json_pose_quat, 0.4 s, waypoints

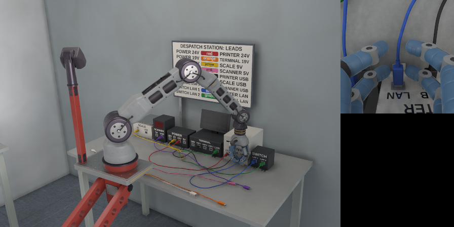R 725 -432 848, 0 0 -100, 9 100 0, 20, tips 18 -18 147, 18 18 147, -18 18 147, -18 -18 147. Base. Camera -838 -1025 1661, 80 52 -31, 54 -84 -4
{"arm": {"position": [0.725, -0.432, 0.848], "rotation": [0.002, -0.045, -0.999, 0.000], "gripper": 0.020, "thumb": [0.018, -0.018, 0.147], "index": [0.018, 0.018, 0.147], "middle": [-0.018, 0.018, 0.147], "ring": [-0.018, -0.018, 0.147]}, "base": [0.000, 0.000, 0.000]}

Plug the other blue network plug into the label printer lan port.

{"arm": {"position": [0.724, -0.432, 0.848], "rotation": [0.003, -0.045, -0.999, 0.000], "gripper": 0.010, "thumb": [0.018, -0.012, 0.147], "index": [0.018, 0.013, 0.147], "middle": [-0.018, 0.013, 0.147], "ring": [-0.018, -0.012, 0.147]}}
